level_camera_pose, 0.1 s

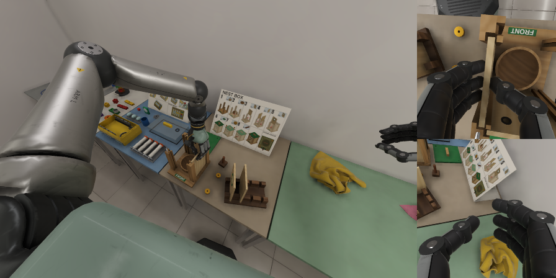R 527 319 272, -41 58 70, 66 -35 67, 17, tips 0 -18 145, 23 16 146, 0 16 146, -23 16 146. L -49 560 401, -1 97 -26, -86 12 49, 3, tips 0 11 144, 23 -9 147, 0 -9 146, -23 -9 146. Base. Head 20 48. Camera 729, 0 75 66, 100 0 0
R632580318459558570566465567017t500500500i500500500m500500500r500500500 L488640350499597474414512549003t500500500i500500500m500500500r500500500 B500500500 E500500

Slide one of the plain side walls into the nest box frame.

L488640350498597474414512549007t500502500i500498500m500498500r500498500
